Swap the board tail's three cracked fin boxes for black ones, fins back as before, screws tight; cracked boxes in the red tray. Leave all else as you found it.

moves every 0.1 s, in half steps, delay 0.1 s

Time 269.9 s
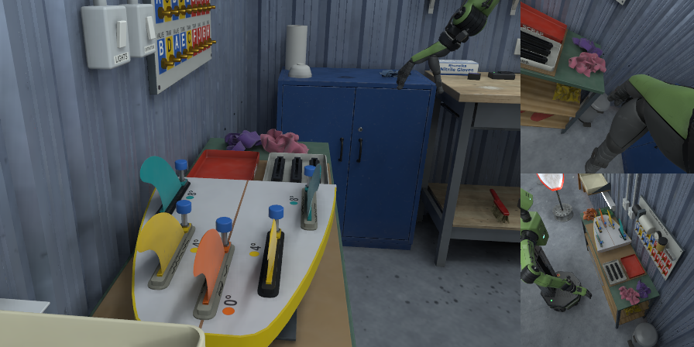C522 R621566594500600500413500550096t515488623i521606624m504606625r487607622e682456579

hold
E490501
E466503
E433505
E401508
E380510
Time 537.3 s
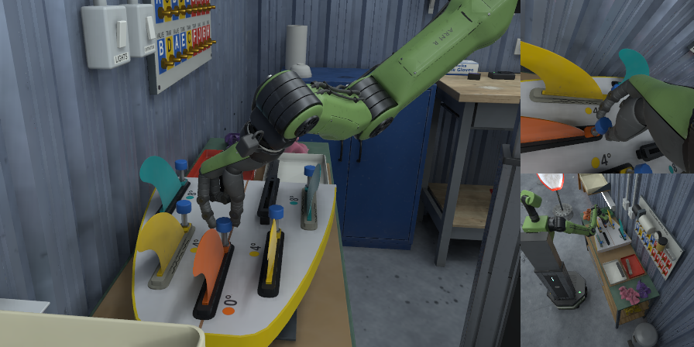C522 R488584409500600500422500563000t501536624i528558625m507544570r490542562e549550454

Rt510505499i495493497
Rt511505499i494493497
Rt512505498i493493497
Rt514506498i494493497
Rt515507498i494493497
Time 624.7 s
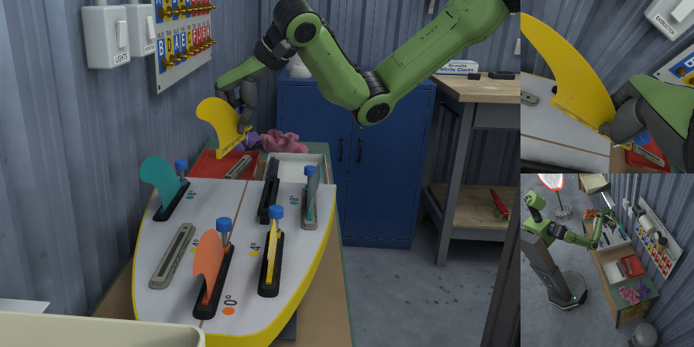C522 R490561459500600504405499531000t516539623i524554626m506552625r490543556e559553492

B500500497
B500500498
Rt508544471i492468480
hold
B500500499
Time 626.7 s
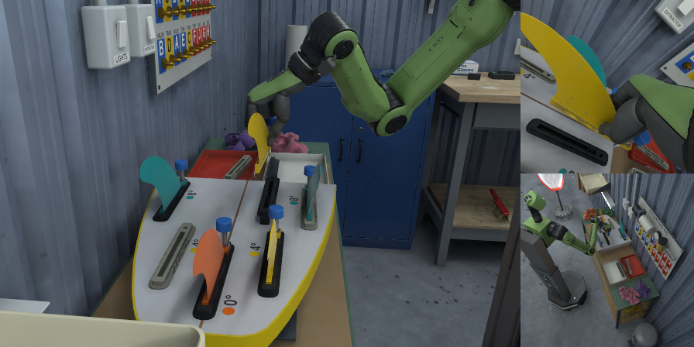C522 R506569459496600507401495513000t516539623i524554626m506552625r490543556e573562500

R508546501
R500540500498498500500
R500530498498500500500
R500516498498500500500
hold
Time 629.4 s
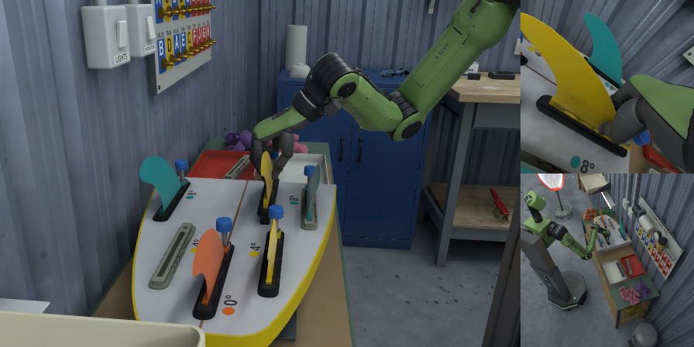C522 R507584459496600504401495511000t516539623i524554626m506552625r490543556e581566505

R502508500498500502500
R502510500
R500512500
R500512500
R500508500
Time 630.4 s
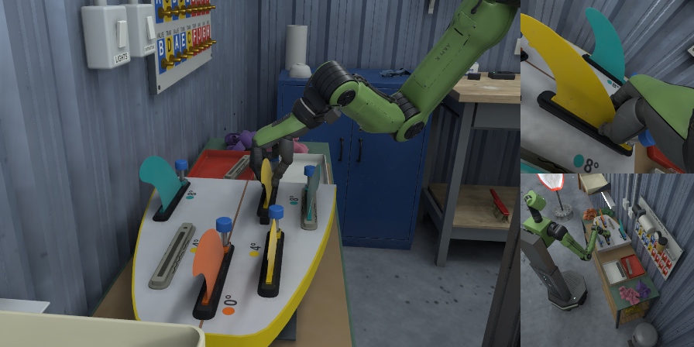C522 R507588460495600502401495511000t516538624i524554626m506552625r490543556e583566506

Rt500499499i500502500m500502500
Rt500498499i500503499m500503499
Rt500497500i500504500m500504500
Rt500489500i500512499m500513500r500498504
Rt500491501i500510500r500499505
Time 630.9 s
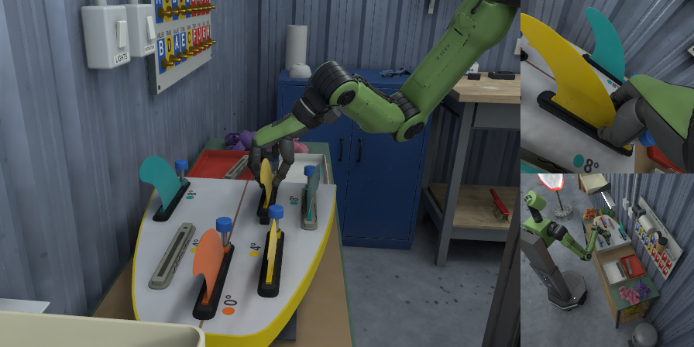C522 R507588460495600502401495511014t515532624i524561626m506560625r490542557e583566506

Ri500506500r500499505
Rr500499505
Rr500499505
Rt500501500
hold
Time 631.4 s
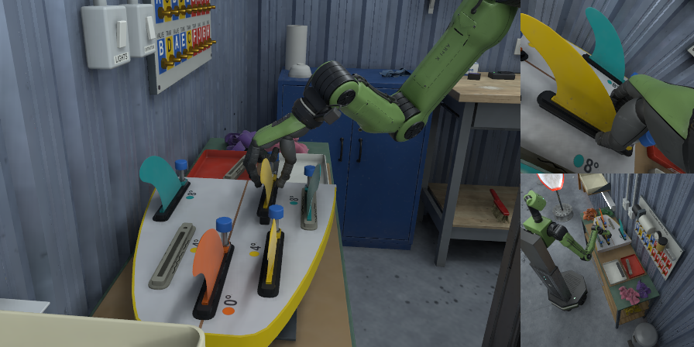C522 R507588460495600502401495511027t515526624i524568626m506568625r490541565e583566506

hold
R500482500500502502500
R500464500500504502500
R500452498500506500500
R500450498502506500500
R500450500502506500500
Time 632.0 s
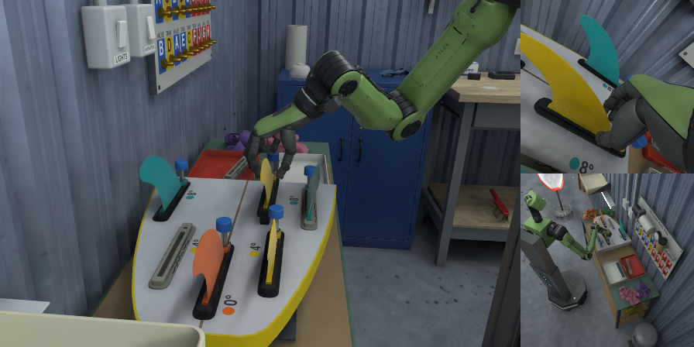C522 R507581460494600503401494514026t515527624i524568626m506568625r490541566e580565505

R500458500
R500474500
hold
hold
hold
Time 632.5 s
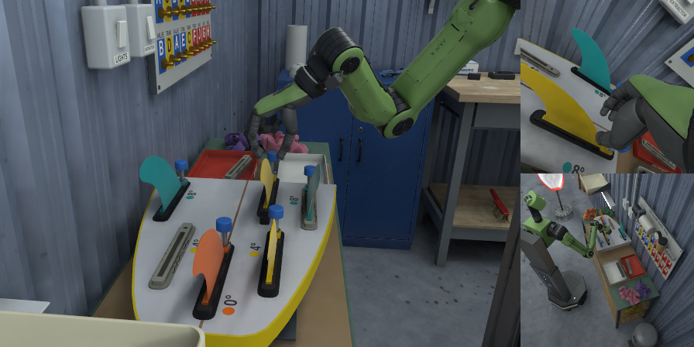C522 R507573460494600504402494516026t515527624i524568626m506568625r490541566e575563503

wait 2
Rt499496501i499505501m500496498
Rt499484502i497518502m499484487
Rt500471501i495529500m499477469
Rt500468498i493530497m500482457
Rt500477496i494519496m501493467
Rt500489497m501499486
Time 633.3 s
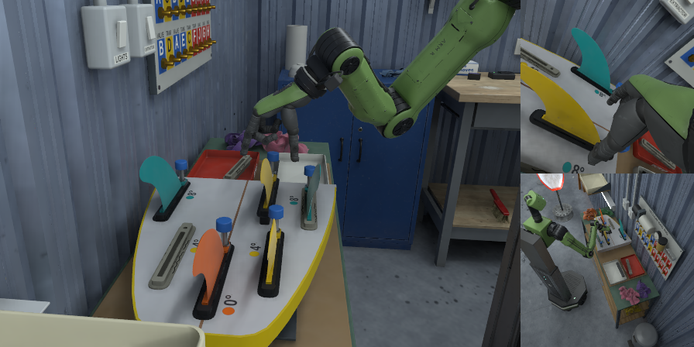C522 R507573460494600504402494516063t515494625i517601625m505543584r490541566e575563503

Rm501501495
hold
hold
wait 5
R482490511500508502500t500510502i500495501
R462480522499514506500t500516501i500488501
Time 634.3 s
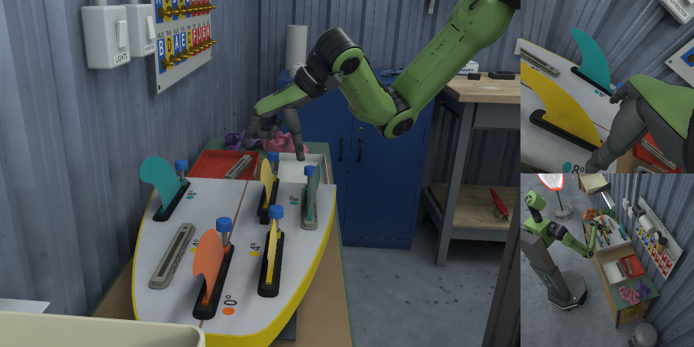C522 R506573460494600504402494517070t515488623i515603625m507544575r490541566e575563503

R442474528494522509500t500515498i500490500
R429472532490526512500t500511493i500494498
R423476531488528512500t501511485i500492488
R428484528486528510500t501510485i501488482
R431490522482528509500t501511490i501490485
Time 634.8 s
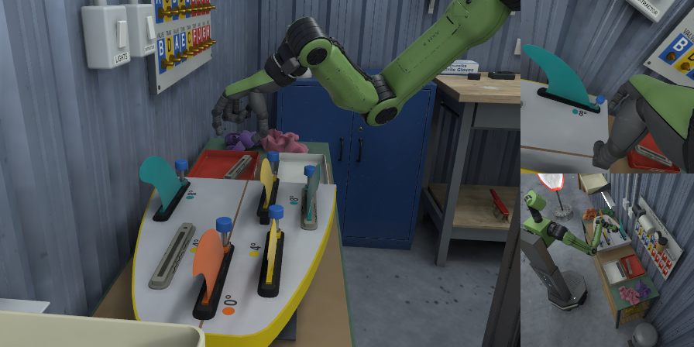C522 R487566468485599497410488541033t516514611i516581615m507544575r490541566e565556504

R435494521482526511500t501512496i501491493
R448498517484522509500t501507499i501490499
R461498512487516506500i500495500
R481500505493508505500t500499500i501495500
R496500501t500499500
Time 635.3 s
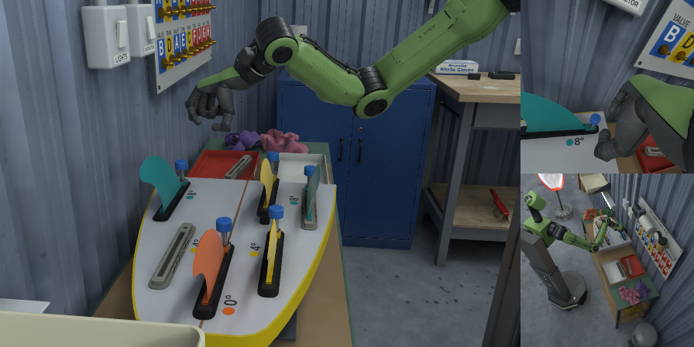C522 R474565470478597488419489558018t517524607i517570608m507544575r490541566e561552502

Rt500502500i500497500
R500498500500500500500t500504500
R500498500t500502499i500498499
Rt500502500i500499500
Rt500503498i501496498m500500499 B500500508
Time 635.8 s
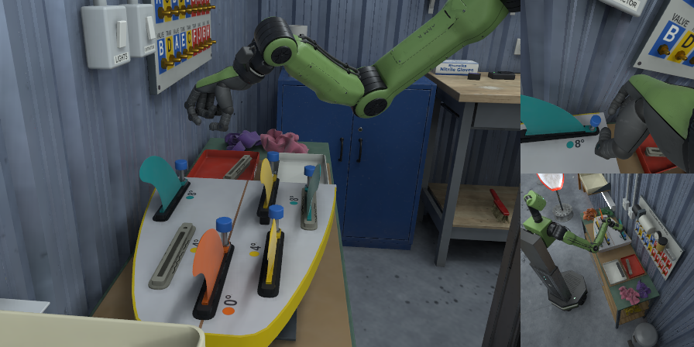C522 R474565471478597487419489558014t517526606i517566607m507544575r490541566e561552502

Rt501509497i502491497m500500497r500500497 B500500523
R500500498t501500500i500501500m499500500r500499500 B500500541
Rt500498502 B500500555
R499500494r500500502 B500500564
Ri499502501 B500500568
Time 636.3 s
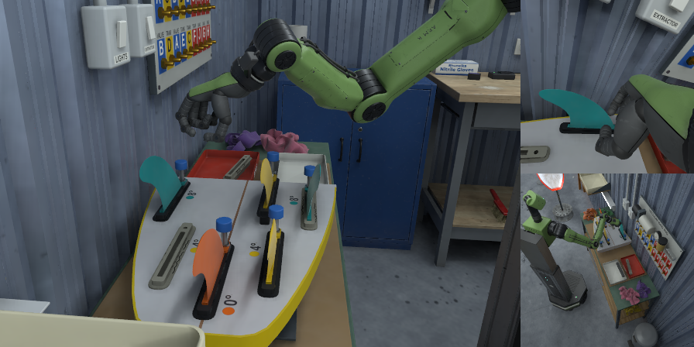C522 R474565446479597484412489547010t518529606i518565607m506544574r490540566e557552492

B500500568
B500500564
B500500556
R502500501 B500500543
B500500527
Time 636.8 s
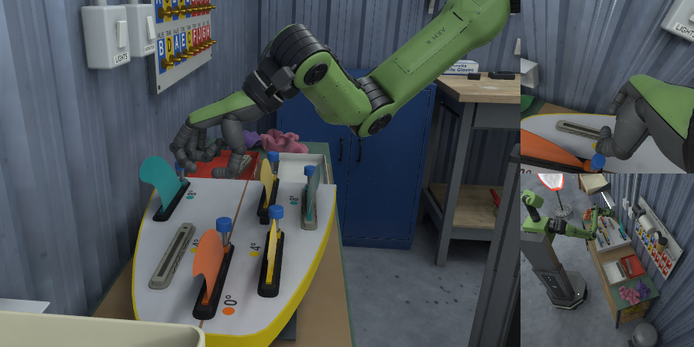C522 R482565403484597480404489525012t517528607i517566608m506544574r490540566e552552466

R501500503 B500500512
R498500503
hold
hold
hold
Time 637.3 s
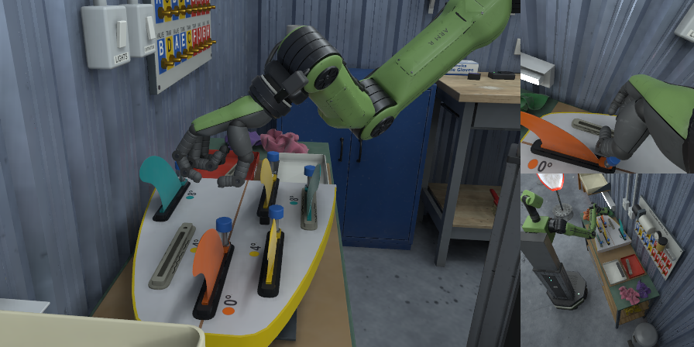C522 R484565398484597480403489522012t517528607i517566608m506544574r490540566e551552461

hold
R480508501503500499500
R456518505508498498500
R437528509512496496500
R428534513515494495500
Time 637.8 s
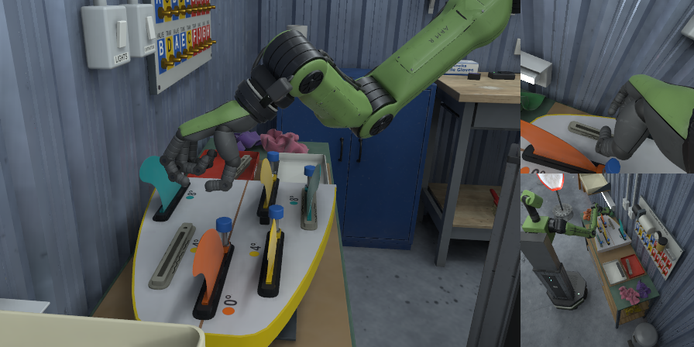C522 R478568399486598483403489520012t517528607i517566608m506544574r490540566e550551459

R435542520516492494500
R452552526517492492500
R484562532518492490500
R512566534518490490500
R517562525513492494500
